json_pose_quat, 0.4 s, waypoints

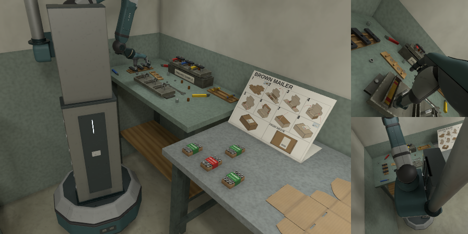R 159 -379 935, 3 -26 -97, 24 -93 26, 57, tips 15 -2 124, 15 96 125, 6 44 74. Base. Camera -1418 120 1536, 79 -37 -50, -40 -91 4
{"arm": {"position": [0.159, -0.379, 0.935], "rotation": [0.132, 0.984, 0.123, 0.000], "gripper": 0.057, "thumb": [0.015, -0.002, 0.124], "index": [0.015, 0.096, 0.125], "middle": [0.006, 0.044, 0.074]}, "base": [0.000, 0.000, 0.000]}

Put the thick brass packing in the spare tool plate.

{"arm": {"position": [0.074, -0.484, 0.957], "rotation": [0.081, 0.990, 0.090, -0.073], "middle": [0.006, 0.044, 0.073]}}
